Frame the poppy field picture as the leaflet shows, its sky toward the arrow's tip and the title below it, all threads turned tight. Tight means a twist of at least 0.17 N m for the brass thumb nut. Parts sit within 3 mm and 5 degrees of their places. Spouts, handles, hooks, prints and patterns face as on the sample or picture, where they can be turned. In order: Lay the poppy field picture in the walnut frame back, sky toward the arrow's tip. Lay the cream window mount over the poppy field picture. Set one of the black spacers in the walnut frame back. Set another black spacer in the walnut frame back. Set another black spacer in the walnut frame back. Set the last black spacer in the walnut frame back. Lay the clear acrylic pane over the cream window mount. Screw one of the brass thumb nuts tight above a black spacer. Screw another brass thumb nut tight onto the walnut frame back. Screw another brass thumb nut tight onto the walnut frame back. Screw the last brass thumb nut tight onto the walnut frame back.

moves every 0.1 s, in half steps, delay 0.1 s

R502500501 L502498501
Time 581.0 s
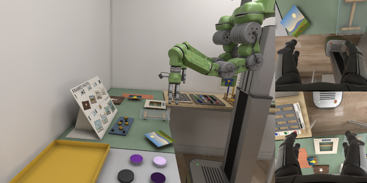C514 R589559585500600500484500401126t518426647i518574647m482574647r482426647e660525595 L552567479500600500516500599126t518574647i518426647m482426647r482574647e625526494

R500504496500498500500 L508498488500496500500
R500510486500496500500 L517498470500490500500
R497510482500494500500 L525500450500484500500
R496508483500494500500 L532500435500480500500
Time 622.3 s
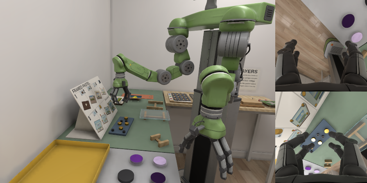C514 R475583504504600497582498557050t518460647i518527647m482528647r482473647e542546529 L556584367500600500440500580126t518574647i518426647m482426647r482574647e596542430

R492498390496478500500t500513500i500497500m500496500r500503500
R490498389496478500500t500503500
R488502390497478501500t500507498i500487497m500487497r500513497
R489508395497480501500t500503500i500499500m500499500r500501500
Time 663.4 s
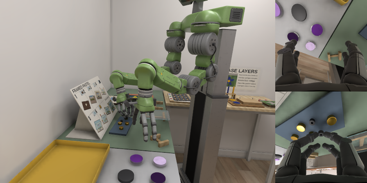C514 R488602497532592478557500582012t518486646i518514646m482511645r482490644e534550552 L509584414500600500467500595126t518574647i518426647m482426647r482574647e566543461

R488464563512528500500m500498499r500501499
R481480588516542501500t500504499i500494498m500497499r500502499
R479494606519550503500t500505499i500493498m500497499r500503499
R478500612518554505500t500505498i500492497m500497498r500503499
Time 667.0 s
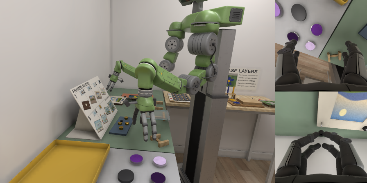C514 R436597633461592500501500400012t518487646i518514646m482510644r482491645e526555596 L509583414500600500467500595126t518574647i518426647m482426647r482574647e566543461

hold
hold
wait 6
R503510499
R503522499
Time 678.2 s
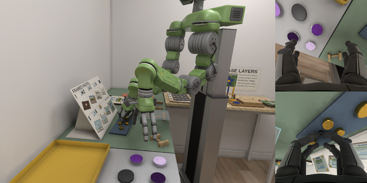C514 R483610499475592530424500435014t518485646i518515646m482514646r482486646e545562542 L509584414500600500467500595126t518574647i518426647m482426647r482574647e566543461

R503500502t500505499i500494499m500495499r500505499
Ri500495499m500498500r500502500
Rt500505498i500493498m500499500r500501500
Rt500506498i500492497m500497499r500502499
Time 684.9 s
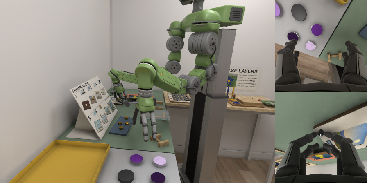C514 R470608589523592532417501556022t518481647i518518647m482514645r482486645e532557572 L509584414500600500467500595126t518574647i518426647m482426647r482574647e566543461

Ri500505500r500495501
hold
Rm500502500
hold
Ri500499500
hold
R502496501i500498500
R502478501i500498500
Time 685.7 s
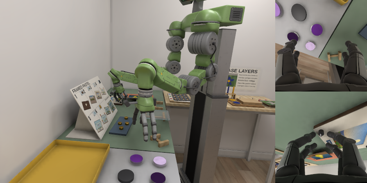C514 R470608589523592532417501556029t518479647i518524646m482521646r482480646e532557572 L509584414500600500467500595126t518574647i518426647m482426647r482574647e566543461

R505458496500496500500t500498499i500501500m500503500r500497500
R515438481494486498500t500492499i500507500m500508500r500491500
R529436459487472494500t500487499i500513500m500514500r500486500
R545454434482452491500t500483500i500517500m500517500r500483500
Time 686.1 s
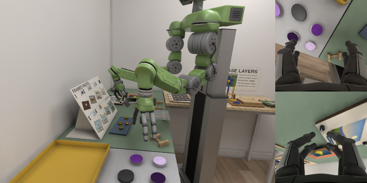C514 R470603589522592532416501555030t518477647i518523646m482522646r482478646e534553571 L509584414500600500467500595126t518574647i518426647m482426647r482574647e566543461

R558478414477436488500t500483500i500518500m500518500r500482500
R566494405475430487500t500482500i500518500m500519500r500481500
R567498403474428488500t500483500i500518500m500519500r500481500
R571502408474426488500t500485500i500519500m500519500r500481500
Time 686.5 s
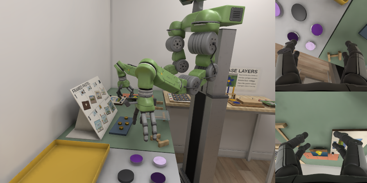C514 R481594571516595526402513514074t518455646i518545647m482544647r482456647e546548569 L509584414500600500467500595126t518574647i518426647m482426647r482574647e566543461

R578504412476424489500t500483500i500519500m500518500r500481500
R584506418477424492500t500484500i500518499m500518499r500482499
R589506421477424495500t500481496i500518496m500518496r500482496
R592506424479422496500t500486495i500517493m500517493r500483493
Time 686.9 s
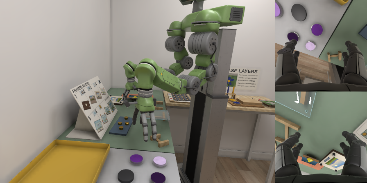C514 R496595553510598518410517460120t518433647i518568647m482568647r482432647e560549570 L509584414500600500467500595126t518574647i518426647m482426647r482574647e566543461

R594508427481422497500t500485492i500518490m500517490r500482490
R597508431482422498500t500483489i500519488m500519488r500481488
R596508436482424498500t500485489i500516489m500517489r500484489
R590508441484430502500t500488491m500511493
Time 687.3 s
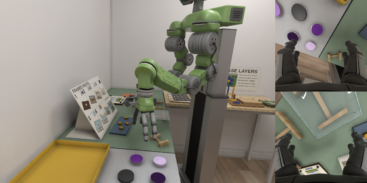C514 R515596538504599509445510417126t518413638i518590637m482589637r482410637e573552576 L509584414500600500467500595126t518574647i518426647m482426647r482574647e566543461

R582508450486440503500
R560506465490456501500
R537504479493472500500
R519502489497486501500
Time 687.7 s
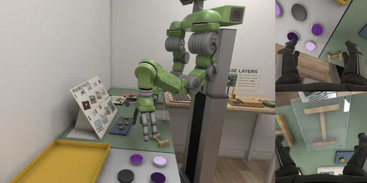C514 R531598527500600502484502401126t518401629i518598631m482600631r482403632e577555585 L509584414500600500467500595126t518574647i518426647m482426647r482574647e566543461

R512500493498492499500
Re505474508
hold
Re505478508
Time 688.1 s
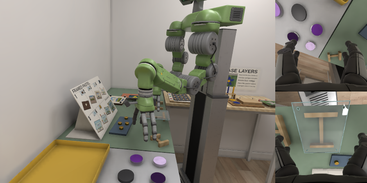C514 R533598526500600500492500400126t518400629i518598631m482600631r482403632e577555586 L509584414500600500467500595126t518574647i518426647m482426647r482574647e566543461

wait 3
R502500501
hold
hold
R502516501e503488507 Le500502500
R502532501
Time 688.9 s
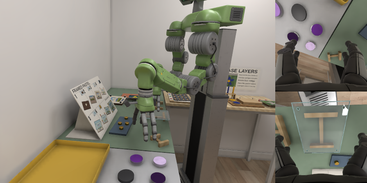C514 R533598526500600500492500400126t518400629i518598631m482600631r482403632e577555586 L509584414500600500467500595126t518574647i518426647m482426647r482574647e566543461

R502546501
R500550500
R500546500
R502536501499500502500
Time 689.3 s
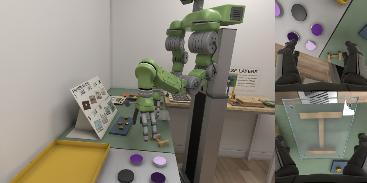C514 R533608525501600500492500400126t518400629i518598631m482600631r482403632e578556587 L509584414500600500467500595126t518574647i518426647m482426647r482574647e566543461

R502526501
R502520501
R502512501
R502506501
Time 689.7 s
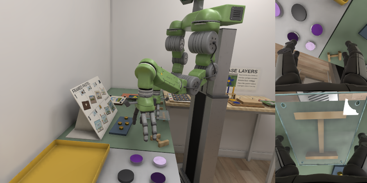C514 R533613525500600500492500400126t518400629i518598631m482600631r482403632e578558587 L509584414500600500467500595126t518574647i518426647m482426647r482574647e566543461

hold
hold
Rt500501500i500497502m500498501r500503502
Rt500507505i500491506m500492504r500509506
Rt500510508i500487508m500488507r500513508
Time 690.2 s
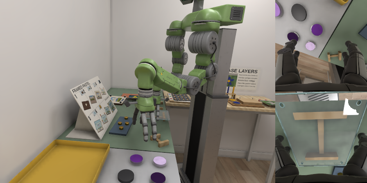C514 R533614525500600500492500400126t518401629i518597632m482599631r482404632e578559588 L509584414500600500467500595126t518574647i518426647m482426647r482574647e566543461

Rt500512509i500489507m500488507r500511507
Rt500502502i500501499m500499501r500499499
Rt500501500i500497502m500496503r500504502
Rt500504502i500491505m500491506r500509505
Rt500506503i500488507m500488507r500512507
hold
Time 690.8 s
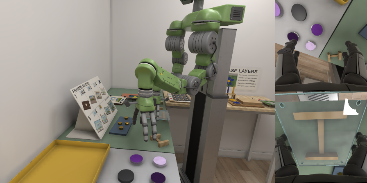C514 R533613525500600500492500400126t518408635i518592635m482592635r482408635e578558588 L509584414500600500467500595126t518574647i518426647m482426647r482574647e566543461

hold
Rm500490505
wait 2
R502484501
R502464501
R500448500
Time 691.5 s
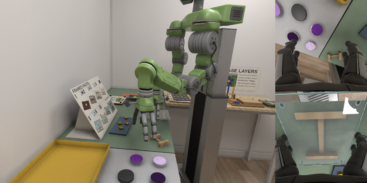C514 R533611525500600500492500400126t518409635i518591636m482591635r482408636e578558588 L509584414500600500467500595126t518574647i518426647m482426647r482574647e566543461

R499442502
R494440506500504500500
R482444512500510500500
R459456523500520500500
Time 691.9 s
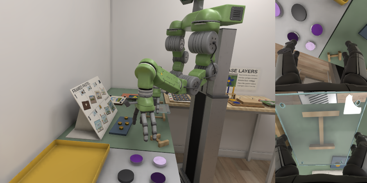C514 R532600526500600499490499401126t518409635i518591636m482591635r482408636e578555586 L509584414500600500467500595126t518574647i518426647m482426647r482574647e566543461

R434470536503528499500
R414484545503536499500
R405494551500540500500
R400498555499544502500
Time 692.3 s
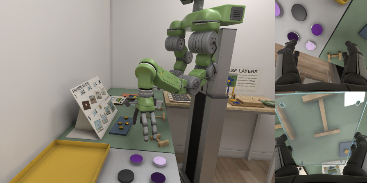C514 R518595533501600500469500405126t518409635i518591636m482591635r482408636e576552580 L509583414500600500467500595126t518574647i518426647m482426647r482574647e566543461

R400500555501544503500
R403500559502544501500
R407500564502544501500
R411498571501546503500i500490505r500512506
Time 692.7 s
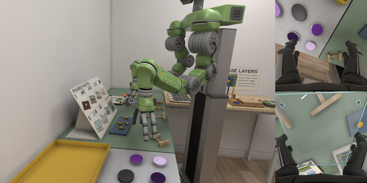C514 R497595545501600499441500419126t518409635i518591636m482591635r482408636e567553573 L509584414500600500467500595126t518574647i518426647m482426647r482574647e566543461

R415498576502546504500
R421498582502546501500
R426498586502546501500
R432498592502546501500
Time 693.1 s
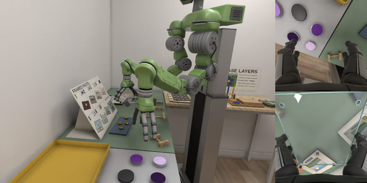C514 R480595560501600499418501443126t518409635i518591636m482591635r482409636e554553571 L509584414500600500467500595126t518574647i518426647m482426647r482574647e566543461

R438500596501546503500
R445498600501546503500
R450498603502544501500
R452498605502544501500
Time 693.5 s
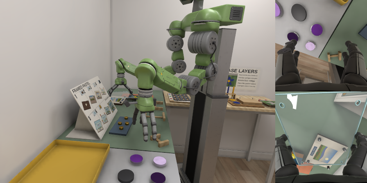C514 R467595580501600499404500472126t518409635i518591635m482591635r482409635e542553574 L509584414500600500467500595126t518574647i518426647m482426647r482574647e566543461

R454500604503544502500m500492505r500513507
R457504601503542502500
R459512593502538501500
R470530569502528501500
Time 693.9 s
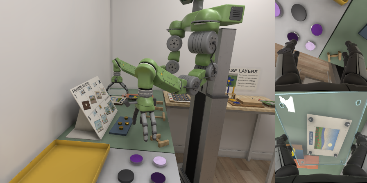C514 R457595601501600500400501502126t518409635i518592635m482592635r482409636e531551582 L509583414500600500467500595126t518574647i518426647m482426647r482574647e566543461

R483544541502518501500
R494542517
R498530503i500489506r500512506
R502518497501500503500
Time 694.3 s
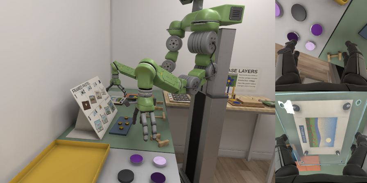C514 R453603609501600500401501513126t518409635i518592635m482592635r482409636e525553586 L509583414500600500467500595126t518574647i518426647m482426647r482574647e566543461

R502508497
hold
hold
hold
hold
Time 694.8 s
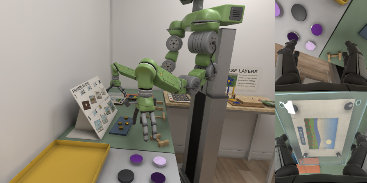C514 R453605609500600500401500513126t518409635i518592635m482592635r482409636e526554586 L509583414500600500467500595126t518574647i518426647m482426647r482574647e566543461

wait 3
Rt500504502i500488506m500492504
R502504501
R501514503499502502500
R501520503497504501500
R501520503
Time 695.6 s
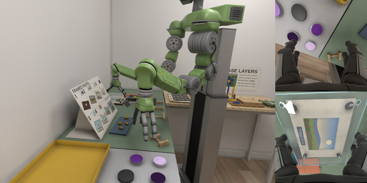C514 R453607609500600499401500514126t518409635i518591635m482592635r482409635e526554586 L509583414500600500467500595126t518574647i518426647m482426647r482574647e566543461

R500518500
R503518499
R503514499i500488507r500514508
R504516500
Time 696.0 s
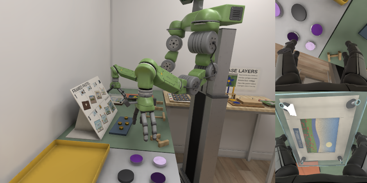C514 R453610609499600499401500515126t518408634i518591635m482592635r482408635e526555586 L509583414500600500467500595126t518574647i518426647m482426647r482574647e566543461

hold
R502500501
hold
hold
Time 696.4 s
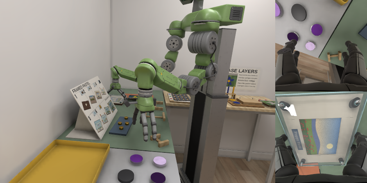C514 R453612609500600499401500515126t518408635i518591636m482592635r482408635e527556586 L509583414500600500467500595126t518574647i518426647m482426647r482574647e566543461

hold
Rt500503501i500494503m500496502r500508504
Rt500501500i500499500m500499500r500501500
Rt500499499i500501499m500501499r500499499
R502500501t500498499i500501499m500502499r500498499
Rt500497498i500502499m500503499r500498499
Rt500497497i500503498m500503498r500498498
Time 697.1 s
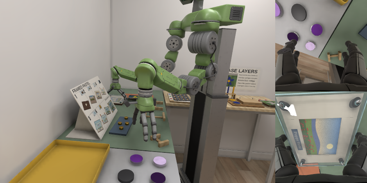C514 R453613609500600499401500515126t518407633i518593634m482594634r482406634e526556586 L509584414500600500467500595126t518574647i518426647m482426647r482574647e566543461

Rt500495496i500507496m500506497r500493496
Rt500497497r500494496
Rr500496498
Rm500500499
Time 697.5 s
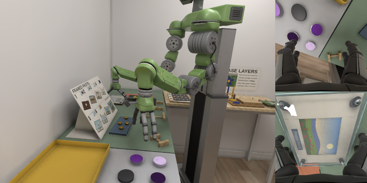C514 R453613610500600499401500515126t518402629i518600630m482600630r482400630e526556586 L509583414500600500467500595126t518574647i518426647m482426647r482574647e566543461

Rm500499500
Ri500499500r500501500
Rr500501500
hold
Ri500502499
R501490498
R501472498
R502448497500498500500
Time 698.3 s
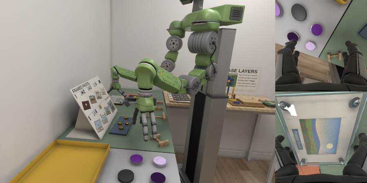C514 R453611609500600499401500515126t518402629i518600631m482598631r482402631e526556586 L509583414500600500467500595126t518574647i518426647m482426647r482574647e566543461

R507428493500492500500
R515426476500478500500t501505505i500495503m500494503r500506503
R526440448500452500500t501511510i500489507m500489508r500511508
R538462422500430500500t500511509i500488507m500487508r500513508
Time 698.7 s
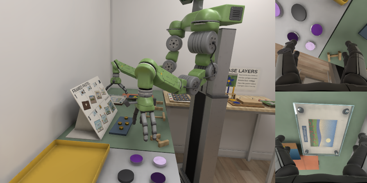C514 R455598606499600499400499504126t518405632i518597632m482595633r482405633e527553586 L509583414500600500467500595126t518574647i518426647m482426647r482574647e566543461

R547482409497418501500t500512508i500489507m500489507r500511507
R550494404497412501500t500511508i500490507m500490507r500511507
R549500401497408501500t500510506i500488507m500489507r500511507
R547502402497408501500t500508505i500488507m500488506r500511506
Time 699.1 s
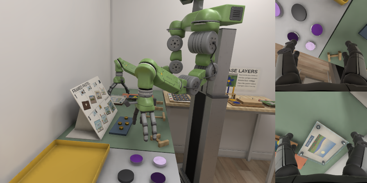C514 R464594588499600498414498448126t519420643i518584641m482582642r482419642e537553578 L509584414500600500467500595126t518574647i518426647m482426647r482574647e566543461

R545504401497410501500t500508502i500488504m500486503r500512503
R541504400497410501500t500507501i500490502m500488501r500512501e541492477 Le498502499
R536504400498410503500t500506500i500490501m500489500r500512500
R532504399498410503500t500504500i500488500m500488500r500511500
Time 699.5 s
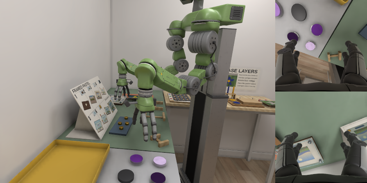C514 R473595567500600497463497407123t519430646i518569646m482566647r482434647e547552573 L509583414500600500467500595126t518574647i518426647m482426647r482574647e566543461

R530506398498410503500t500505500i500487500m500488500r500512500
R526504398496410502500t500509500i500488500m500488500r500512500
R524506399496412502500t500510500i500488500m500488500r500512500
R520506399497412505500t500510500i500487500m500488500r500512500
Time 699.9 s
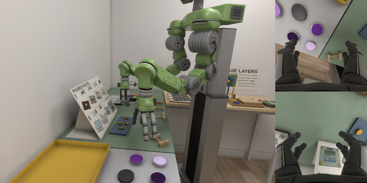C514 R478596546500600496527496404100t518439647i518554646m482552647r482448647e551552569 L509584414500600500467500595126t518574647i518426647m482426647r482574647e566543461

R517506397497412505500t500509500i500488500m500488500r500512500
R515508395497412505500t500509500i500488500m500488500r500512500
R513508394497410505500t500510500i500488500m500488500r500512500
R512508401497414505500t500510500i500488500m500488500r500512500
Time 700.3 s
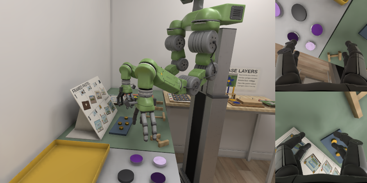C514 R482598524500600495579497439073t518450647i518540646m482537647r482462647e549551564 L509584414500600500467500595126t518574647i518426647m482426647r482574647e566543461

R510506411497424505500t500510500i500488500m500489500r500511500
R508504429497440505500t500510500i500494500m500495500r500505500
R506502454497462505500t500512500i500495500m500496500r500504500
R504502476496478502500t500512500i500496500
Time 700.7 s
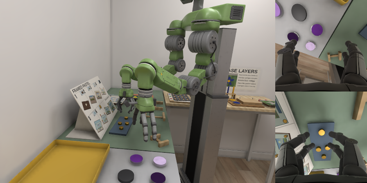C514 R484599506500600494599499485049t518463647i518528647m482527647r482473647e545549557 L509584414500600500467500595126t518574647i518426647m482426647r482574647e566543461

R501500491497490501500t500502500m500497500r500504500
R500498496499496502500t500508498i500484496m500485496r500515496
R501498498500498500500t500504500i500499500m500499500r500501500
Rt500507499i500493498m500493498r500506498
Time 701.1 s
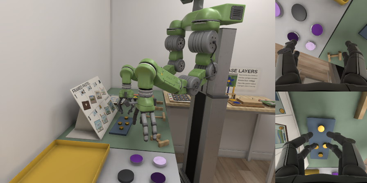C514 R484600504499600493600500492030t518473646i518519645m482518645r482482645e545549555 L509584414500600500467500595126t518574647i518426647m482426647r482574647e566543461

Rt500501501i500507502m500507502r500493502
Re503492502
hold
hold
